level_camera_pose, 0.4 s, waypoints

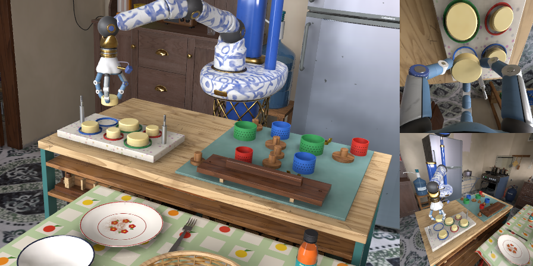R -296 562 1694, 1 100 -3, -87 -1 -49, 55, tips 0 -36 146, 32 18 146, -30 18 146. Base. Camera 698, 2 38 93, 100 -6 0
R426641673501600497413499451055t500500500i500500500m500500500 B500500500

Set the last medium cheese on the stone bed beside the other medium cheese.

R422655675500600497410499456041t500509497i489493497m511492497
